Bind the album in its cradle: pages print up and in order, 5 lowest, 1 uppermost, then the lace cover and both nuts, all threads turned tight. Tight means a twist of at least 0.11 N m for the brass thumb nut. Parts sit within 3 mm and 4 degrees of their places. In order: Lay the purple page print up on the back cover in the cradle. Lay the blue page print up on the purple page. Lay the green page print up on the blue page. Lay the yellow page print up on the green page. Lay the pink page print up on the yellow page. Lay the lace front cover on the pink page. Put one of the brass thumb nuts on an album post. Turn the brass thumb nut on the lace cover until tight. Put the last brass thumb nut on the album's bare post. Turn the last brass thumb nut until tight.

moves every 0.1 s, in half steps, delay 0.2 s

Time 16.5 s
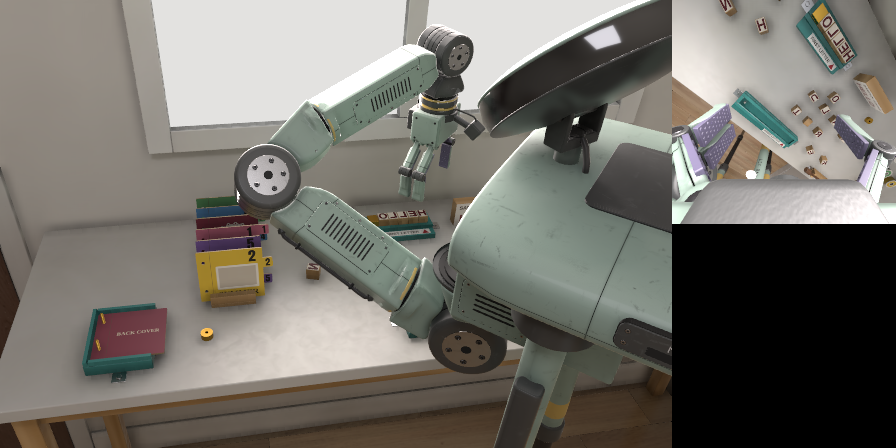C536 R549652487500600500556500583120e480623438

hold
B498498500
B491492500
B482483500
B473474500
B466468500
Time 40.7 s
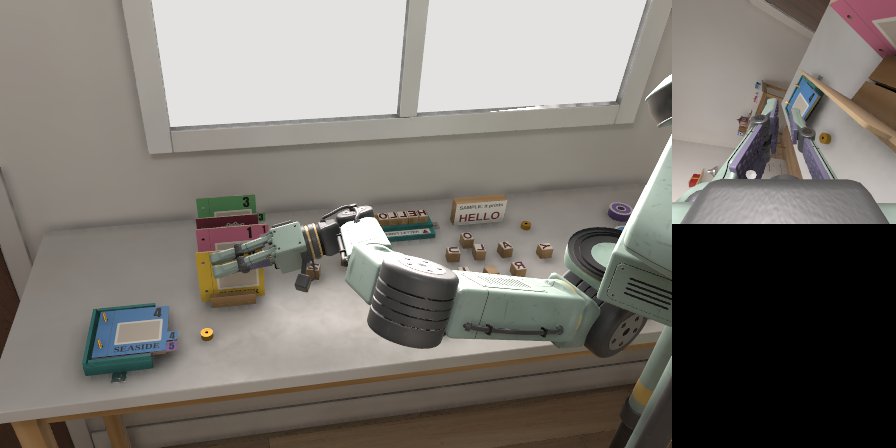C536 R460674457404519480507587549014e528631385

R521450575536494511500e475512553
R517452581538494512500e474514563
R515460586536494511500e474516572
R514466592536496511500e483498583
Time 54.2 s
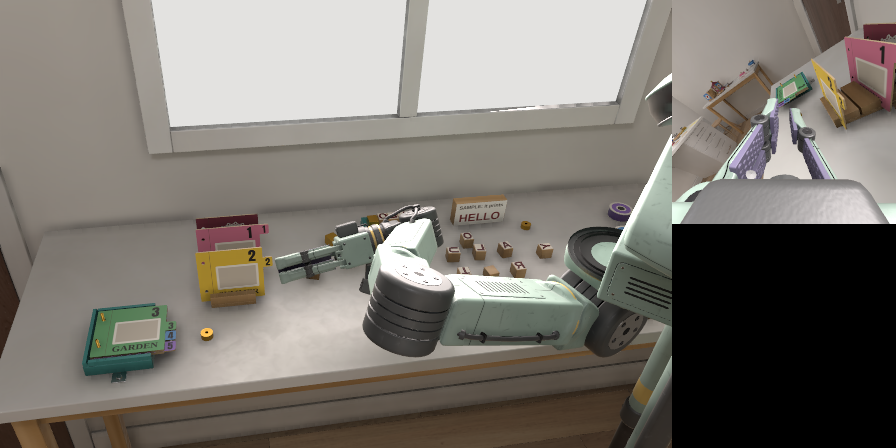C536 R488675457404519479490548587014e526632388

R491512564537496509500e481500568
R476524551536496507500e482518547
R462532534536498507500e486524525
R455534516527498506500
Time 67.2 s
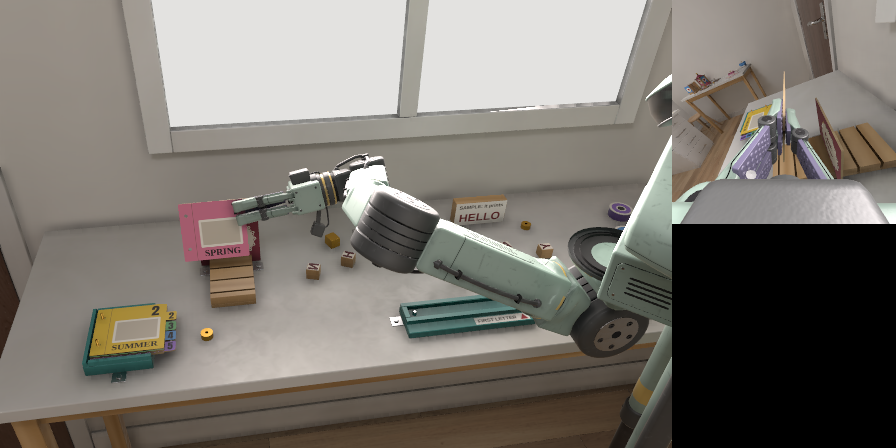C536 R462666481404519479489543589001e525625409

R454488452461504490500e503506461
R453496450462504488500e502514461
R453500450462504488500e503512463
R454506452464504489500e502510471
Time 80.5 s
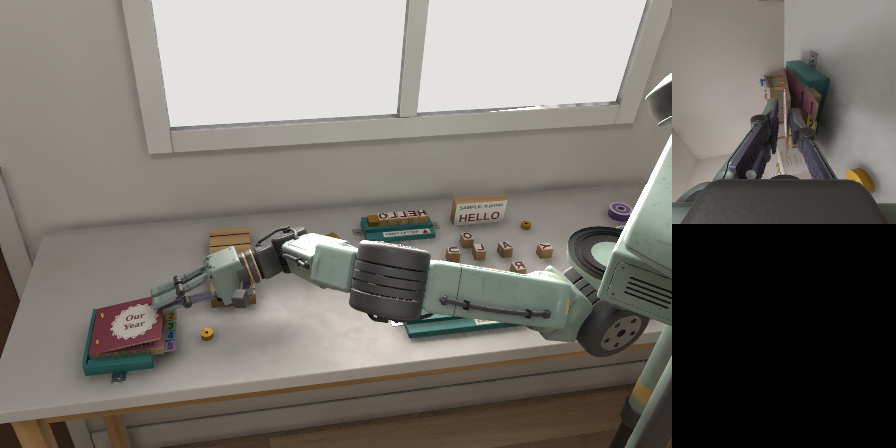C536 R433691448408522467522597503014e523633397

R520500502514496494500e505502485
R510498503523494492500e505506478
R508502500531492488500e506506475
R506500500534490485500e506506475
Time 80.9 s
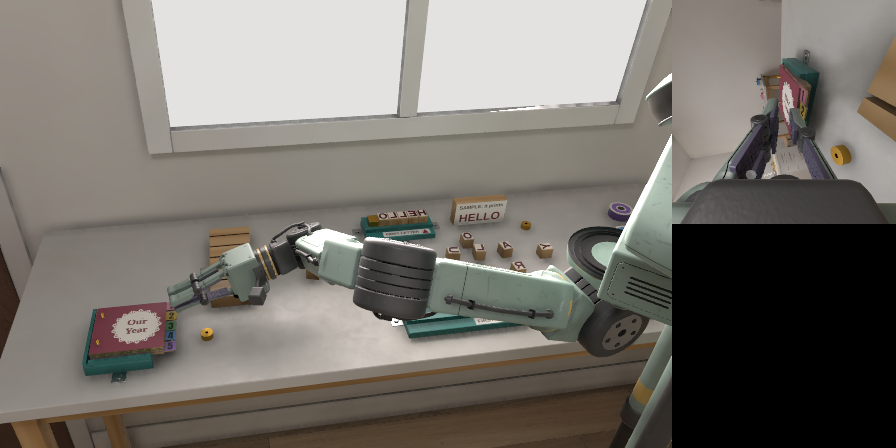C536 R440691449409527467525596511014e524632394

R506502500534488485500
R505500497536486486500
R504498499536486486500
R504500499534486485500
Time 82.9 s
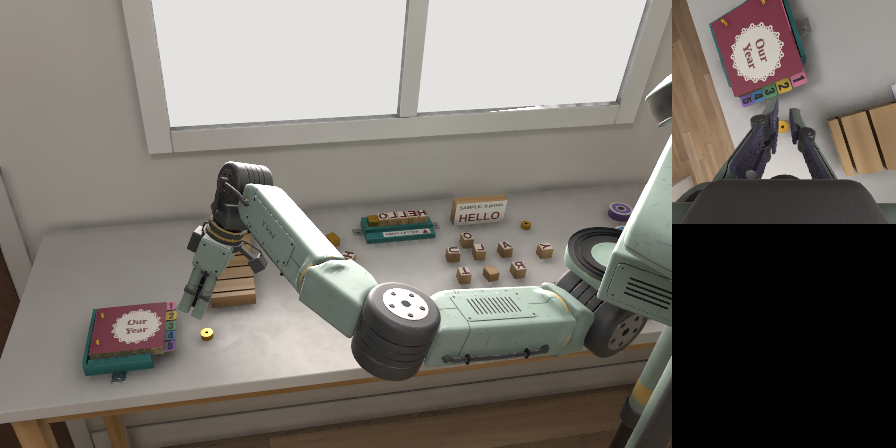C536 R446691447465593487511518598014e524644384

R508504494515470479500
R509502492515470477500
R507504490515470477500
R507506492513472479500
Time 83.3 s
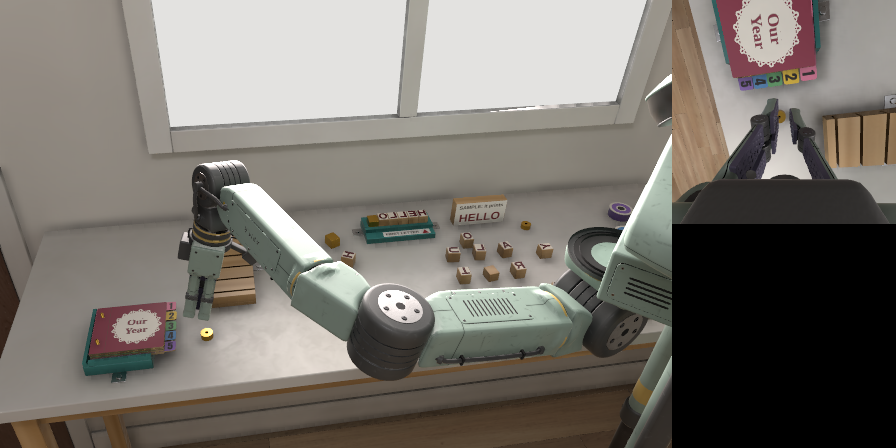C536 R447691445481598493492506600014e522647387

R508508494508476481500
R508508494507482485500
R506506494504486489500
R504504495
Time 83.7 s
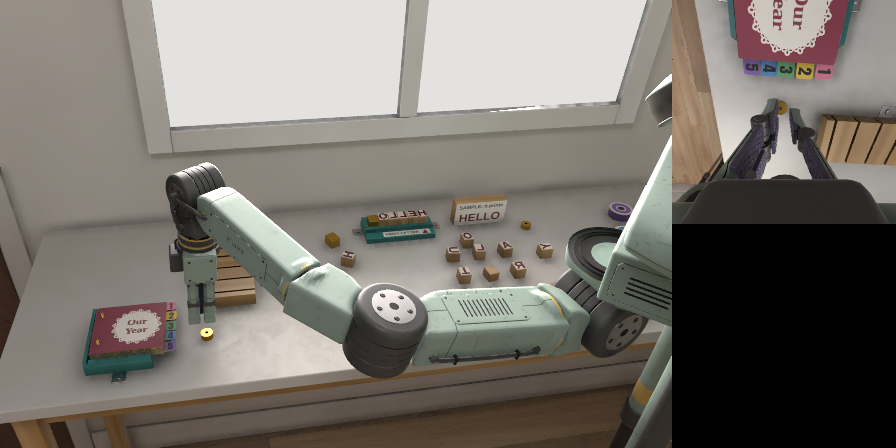C536 R449693444496600499474500597014e521649389

R501502498501498498500
hold
hold
hold
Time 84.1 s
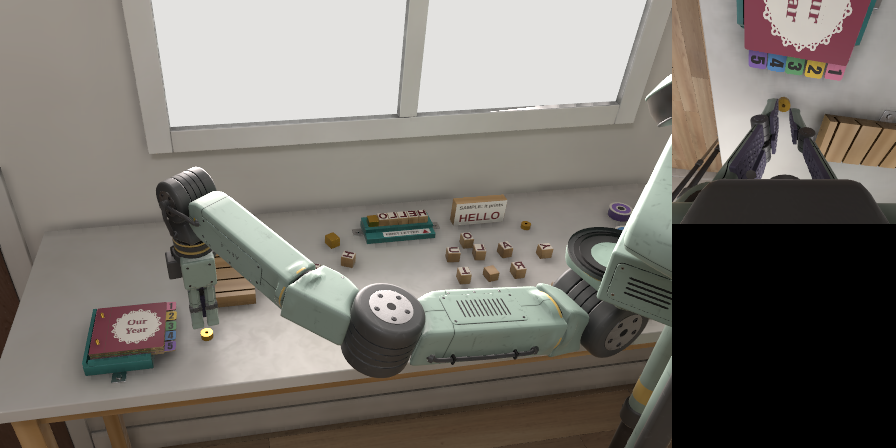C536 R450693443500600500470500595014e521649389

R502512501500500500524
R502522499
R501528498
R498528499
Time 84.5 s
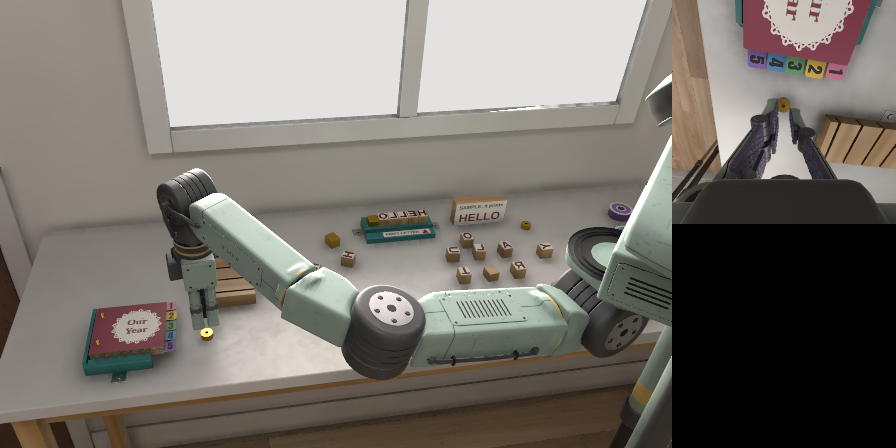C536 R450695443500600500470500595018e521650389

R500528500
R500526500
R500518500
R500510500
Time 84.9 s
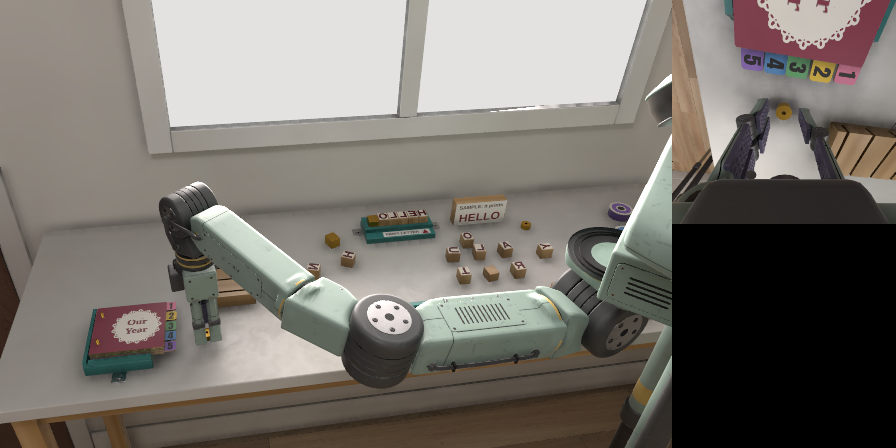C536 R450701443500600500470500595038e521653388

hold
hold
R500500500
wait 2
R500500500500500500462
hold
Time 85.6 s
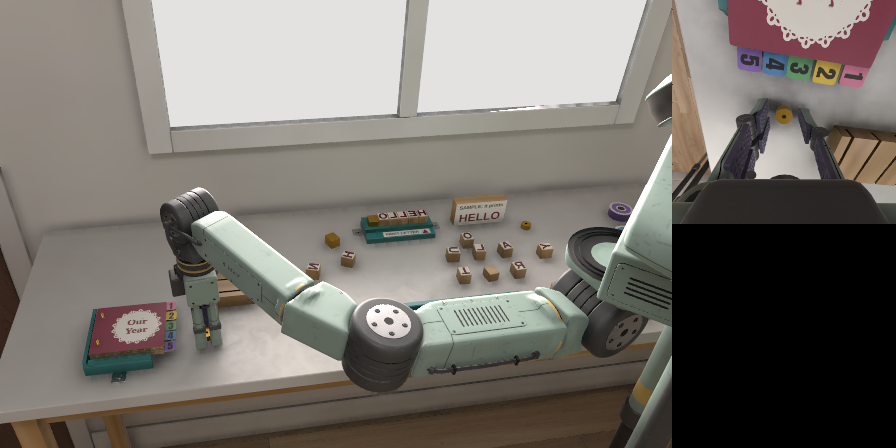C536 R450702443500600500470500595038e521654388

hold
hold
hold
hold
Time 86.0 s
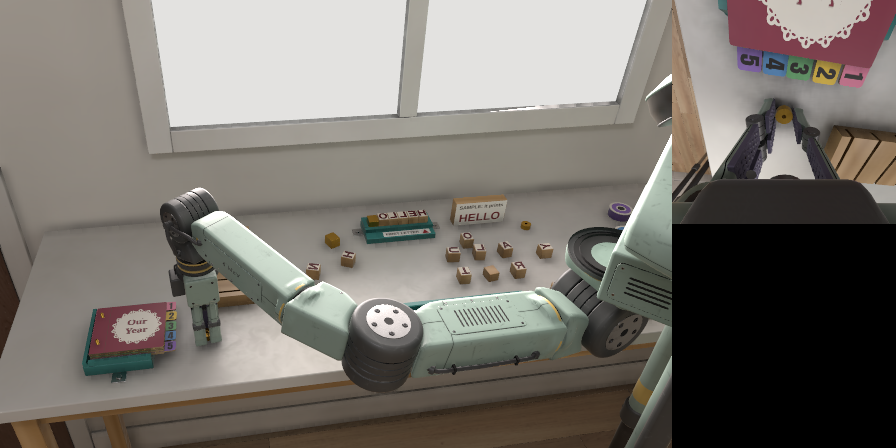C536 R450702443500600500470500595020e521654388

hold
hold
R500492500500498500500
R500476500500494500500
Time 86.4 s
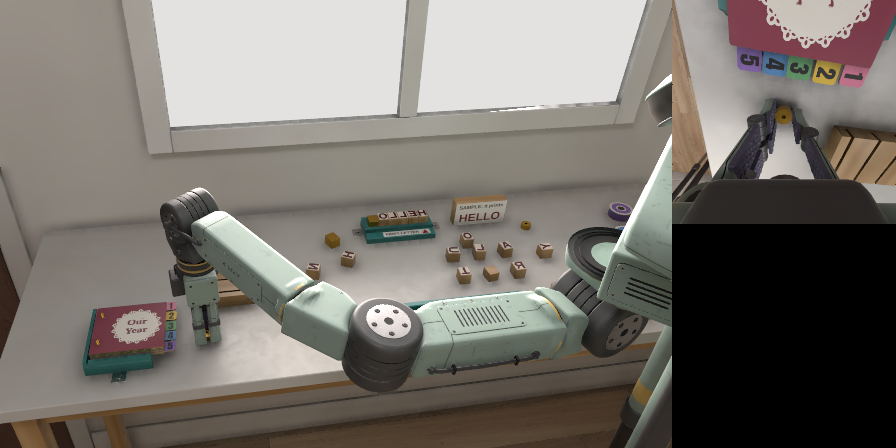C536 R450702443500600500470500595020e521654388

R498464499500476500500
R498462499500448500500
R500464500498422499500
R504460501498404499500
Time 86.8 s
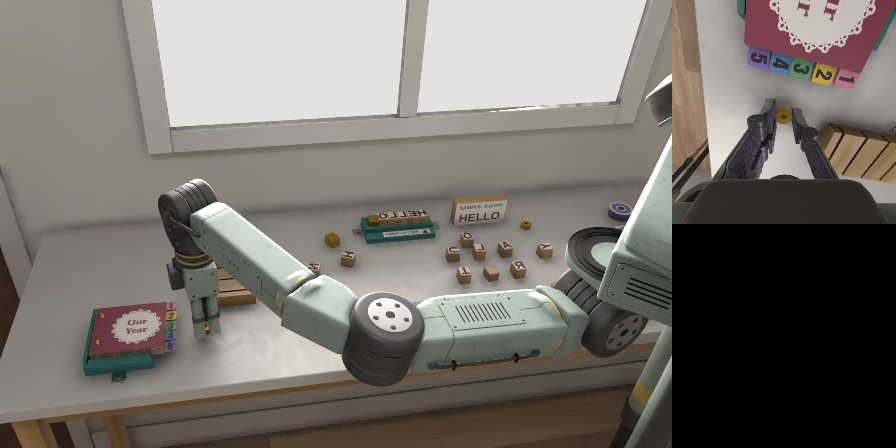C536 R450697443500600500453500588020e521650389

R509460505500396500500
R512460508500394500500e504482501
R514462510500392500500
R514462510500394500500
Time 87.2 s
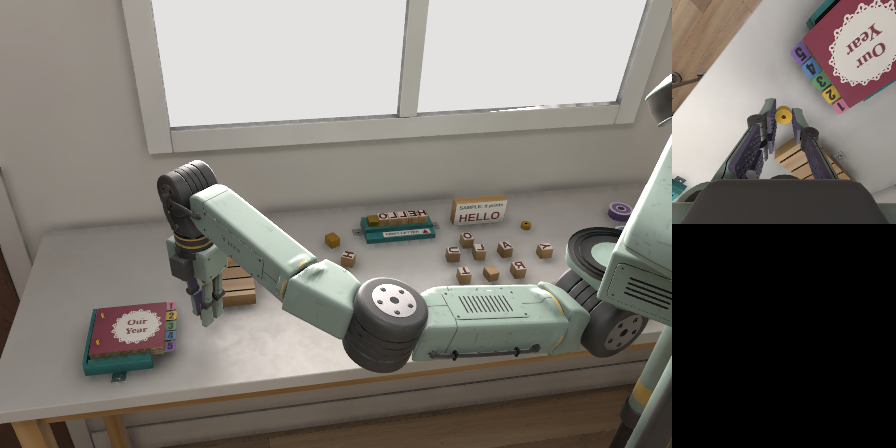C536 R451688443500600500407500536020e521646390

R512460508500392500500
R511460505501392498500
R507460504500390500500
R501464502500394500500
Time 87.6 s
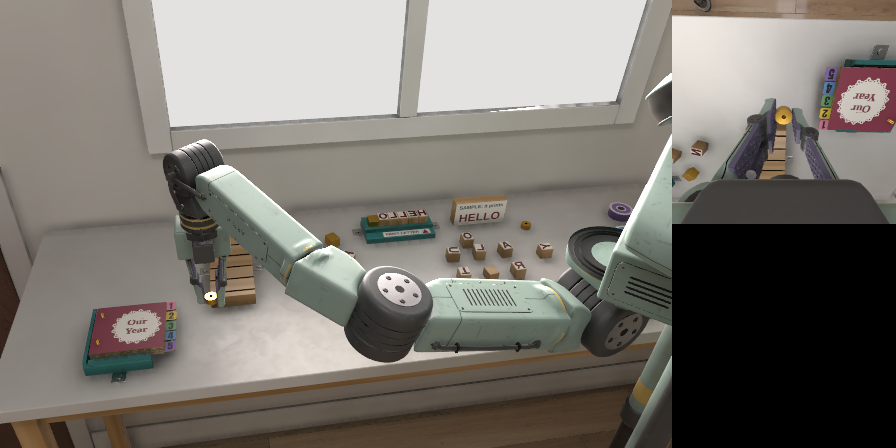C536 R454680445500600500407500462020e522641390

R498464499500392500500
R493468496500392500500
R488472492498392499500
R483476488498392499500
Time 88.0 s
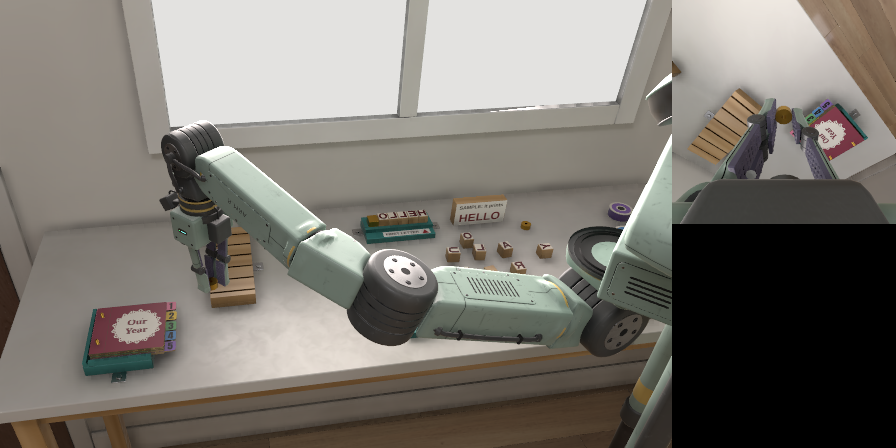C536 R453673445500600500458500409020e523635393

R479480487500392500500
R477488485499394502500
R476494482499392502500
R476500482500392500500
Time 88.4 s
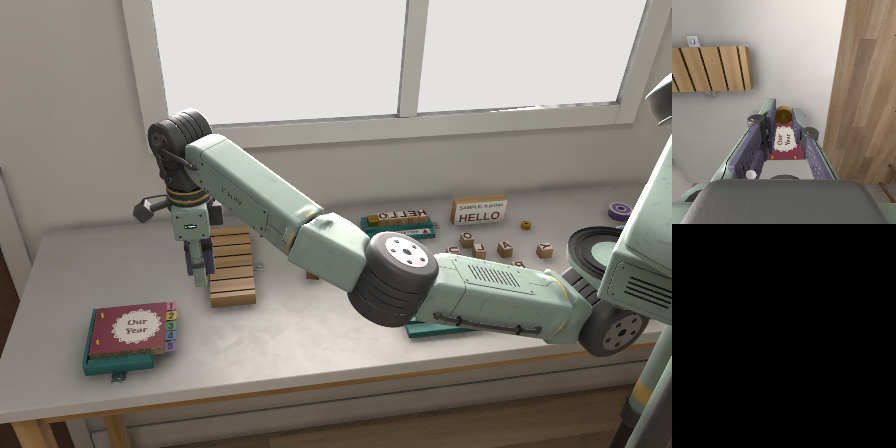C536 R449669442500600500533500405020e523632397

R474508482500390500500
R476516484498394499500
R477524487498392501500
R481532488499392502500
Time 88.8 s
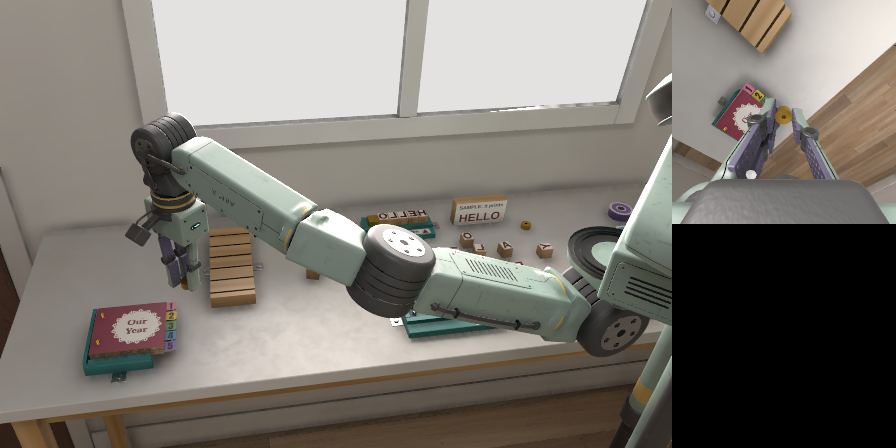C536 R444670439501600500588499453020e522632401

R485538489499402502500
R492540491500416500500
R497536497500442500500
R498530499500468500500
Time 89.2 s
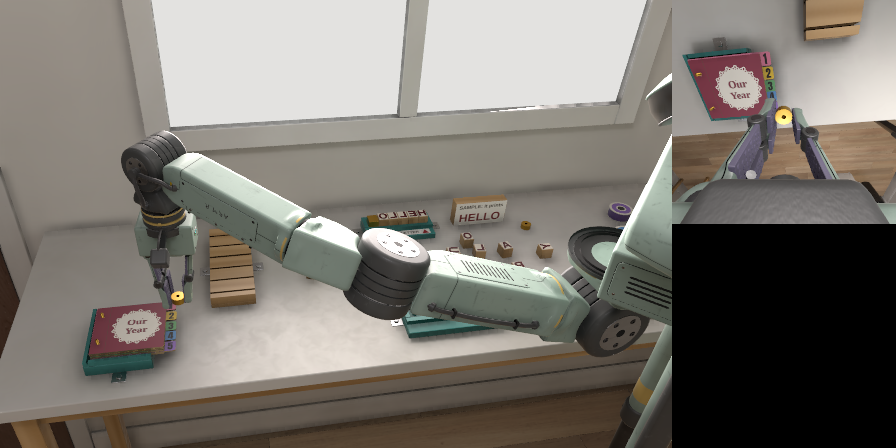C536 R441678437500600500598500520020e522635400

R500522500
hold
R500502500500500500500
hold
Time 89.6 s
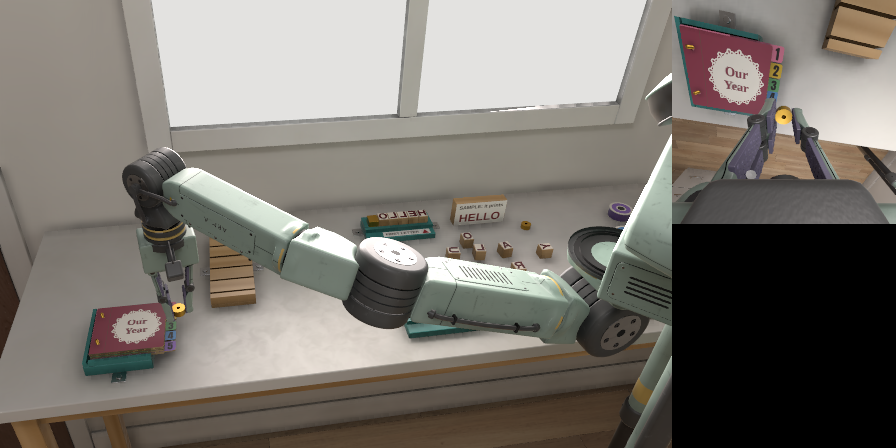C536 R441683437500600500594500534020e521637398

hold
B502502500
B509509500
B520519500
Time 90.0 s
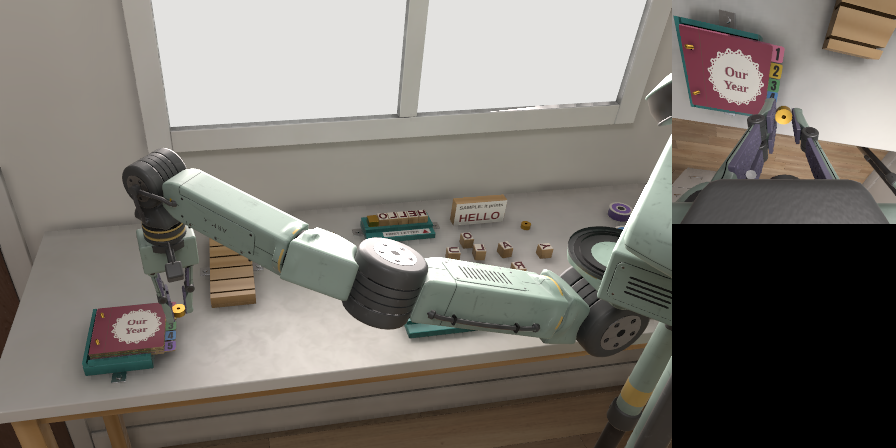C536 R441682437500600500594500534020e521637399

B530528500
B536534500
B538537500
R500500500 B537535500
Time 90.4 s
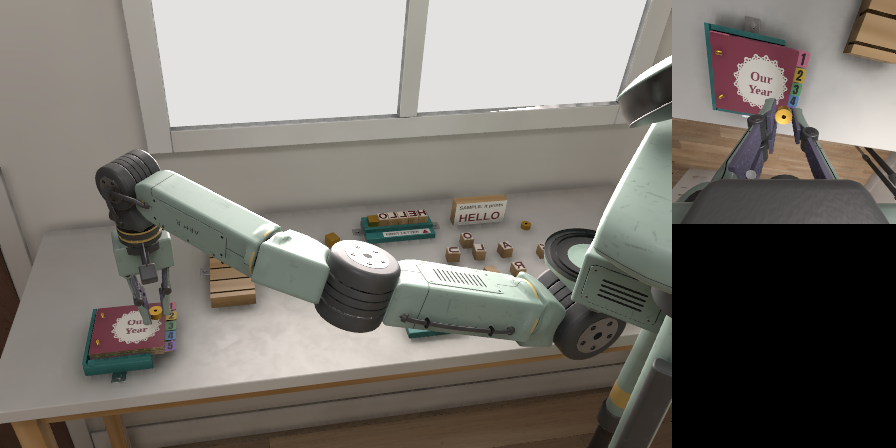C536 R426682434500600500594500534020e507637396

B533531500
B524523500
B514513500
hold
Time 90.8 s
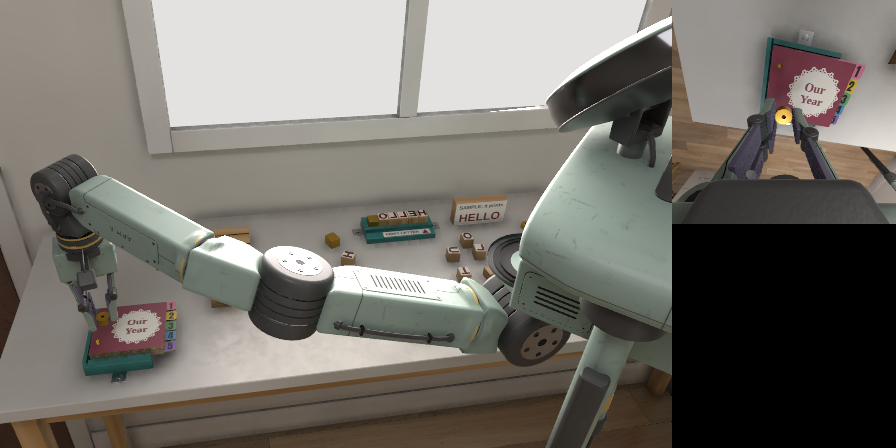C536 R408683431501600500594499534020e488637394

hold
hold
hold
hold
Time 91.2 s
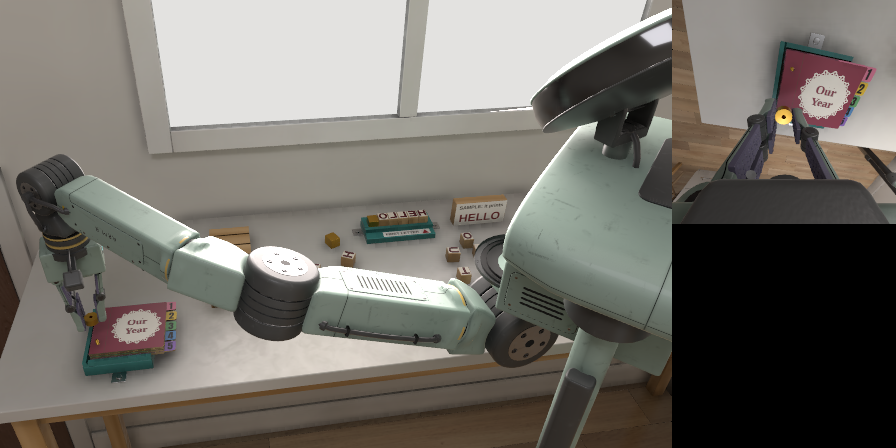C536 R407682431500600500594500534020e487637393

hold
hold
R499514498
R499528498
R499526498
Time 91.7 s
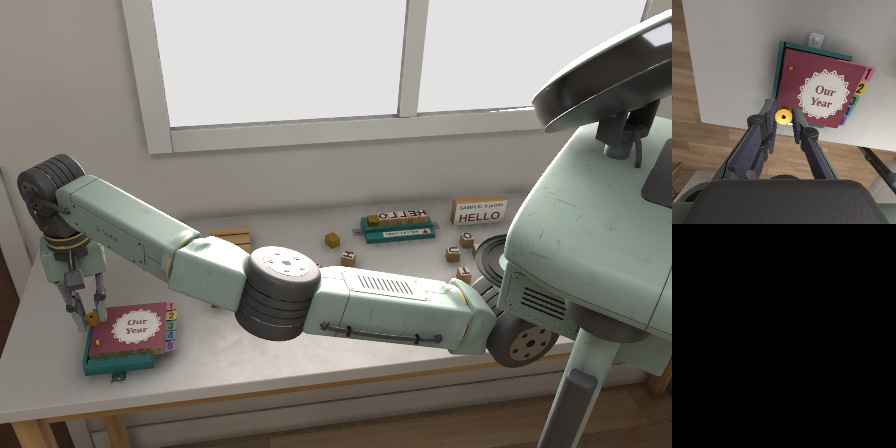C536 R406682431500600500594500534020e487637393

R499512498
R501502498
hold
R500500500
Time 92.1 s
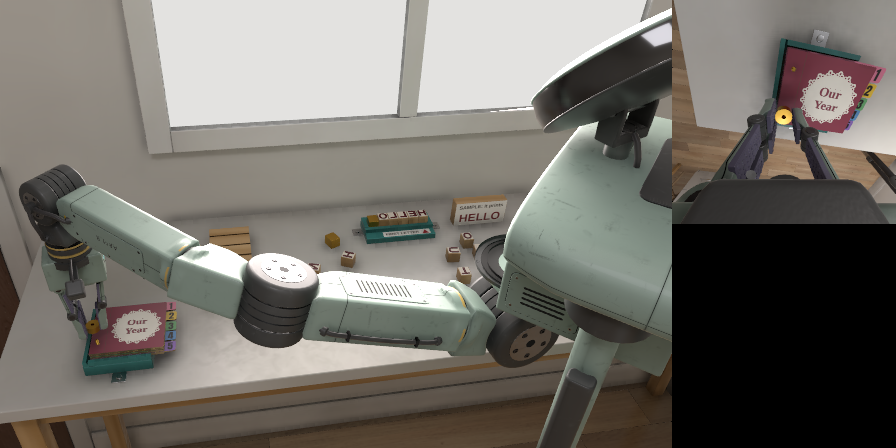C536 R406687431500600500594500534020e486638392

hold
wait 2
R501504496
R504506495
R504508493502500501500
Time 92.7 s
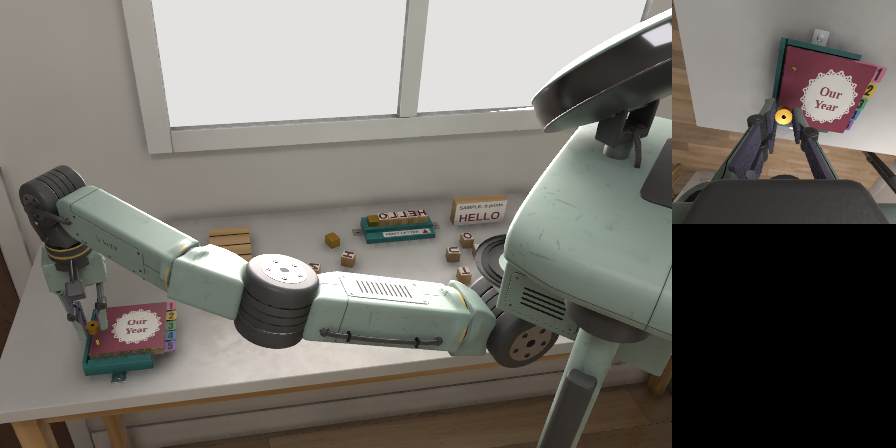C536 R406687431500600500594500534020e486638392

R504508493
R502510492
R501510496
R501512498
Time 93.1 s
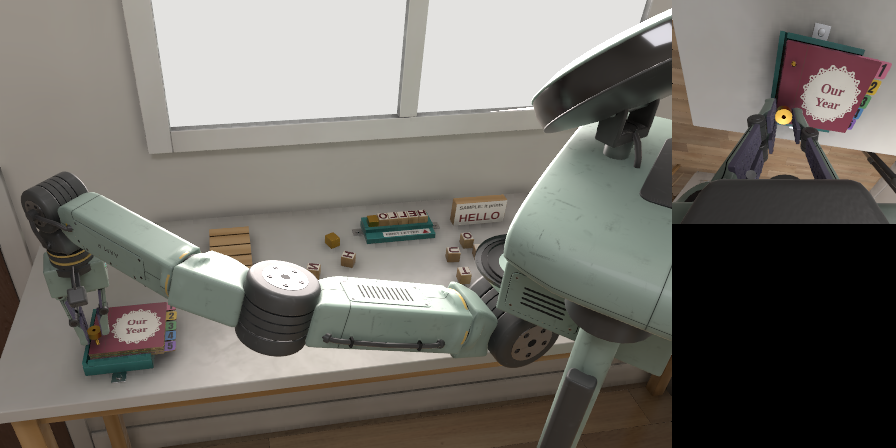C536 R407689429500600500594500534020e487639389

R500512500
R500512500
R500512500
R500512500
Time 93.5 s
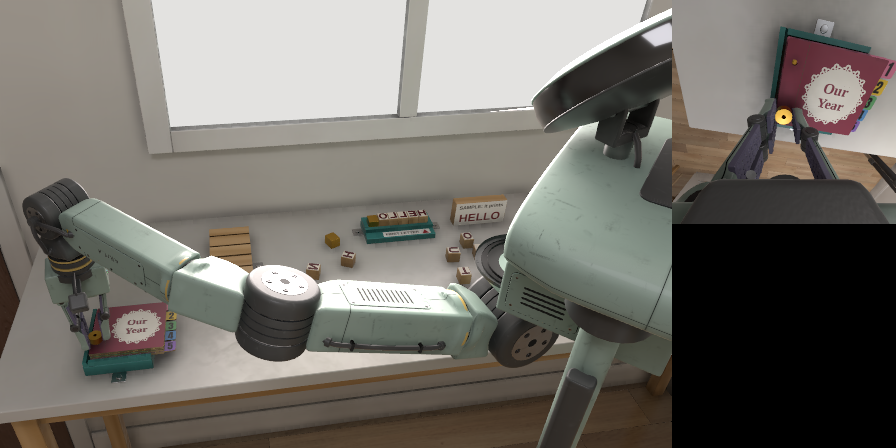C536 R407691429500600500594500534020e487640388

hold
R500500500
hold
hold
hold
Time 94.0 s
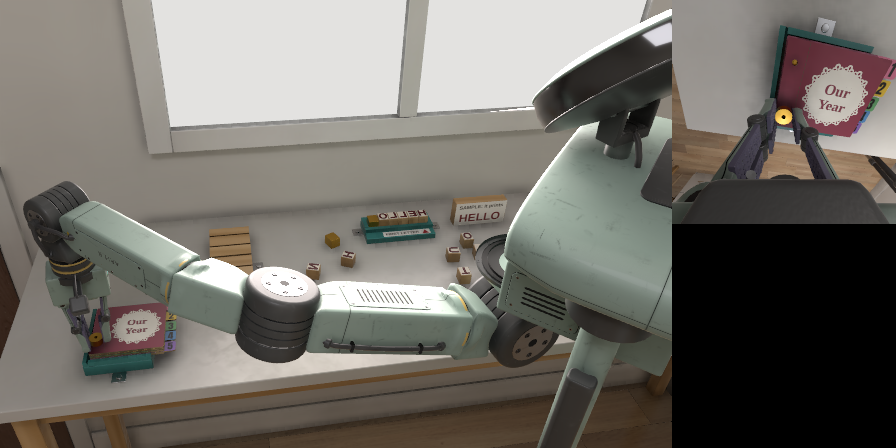C536 R407692429500600500594500534020e487640388

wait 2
R500500500500516500500
R500502500500536500500
R500502500500566500500
R500502500500592500500
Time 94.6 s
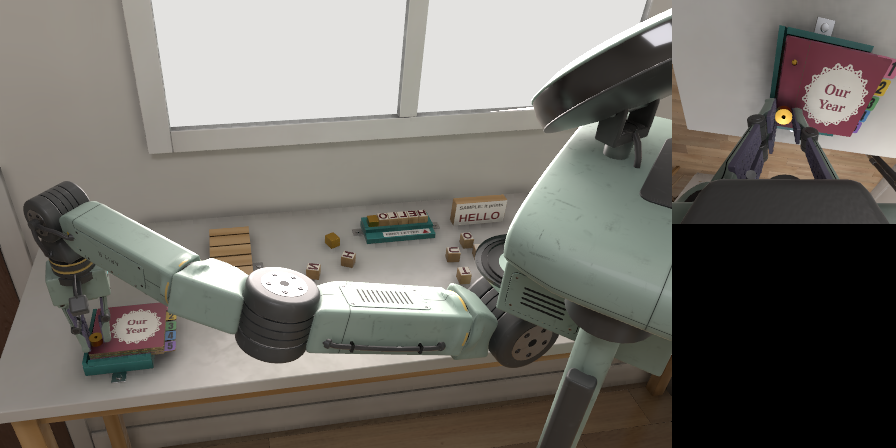C536 R407692429500600500596500527020e487641388

R500502500500608500500
R500502500500612500500
R500502500500612500500
R500502500500612500500
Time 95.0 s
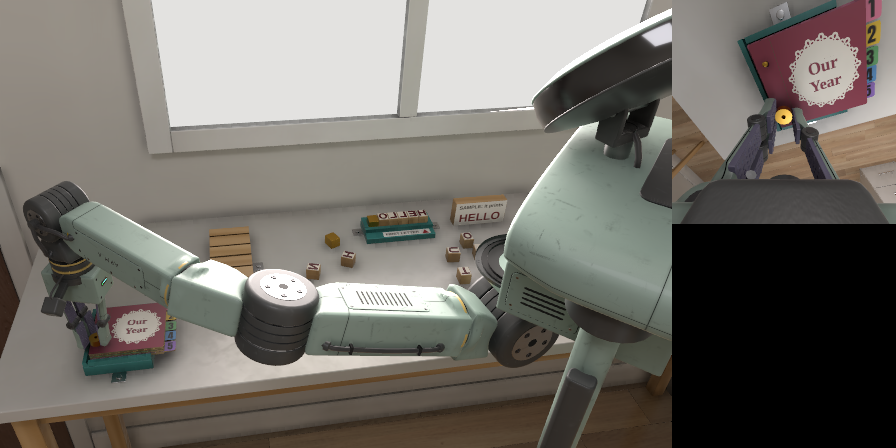C536 R407692429500600500593500464020e487642388

R500502500502612501500
R500502500502610501500
R499502502500612500500
R499502502500612500500
